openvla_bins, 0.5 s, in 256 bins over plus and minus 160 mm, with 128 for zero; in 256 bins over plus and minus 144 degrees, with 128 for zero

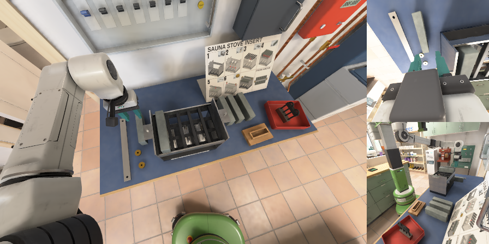R -202 -25 493, 1 41 91, 97 -23 10, 39. Camera 651, 0 -41 -91

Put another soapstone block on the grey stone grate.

112 151 199 128 128 128 105
